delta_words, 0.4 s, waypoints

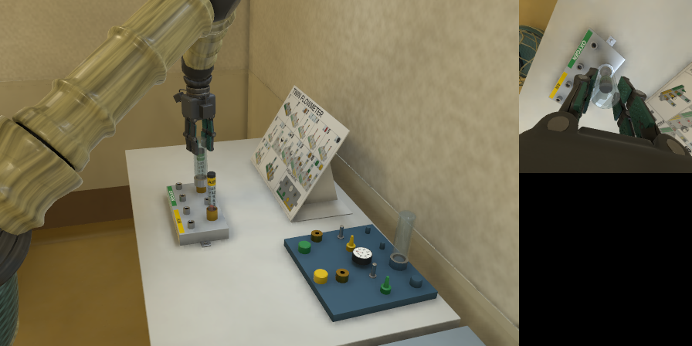R -154 558 1271, 0 100 0, 79 0 62, 36. Base. Camera 743, 1 45 89, 100 -3 0

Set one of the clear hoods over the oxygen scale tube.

R down 14 near 1 tipaway 0 close 5 B500500500
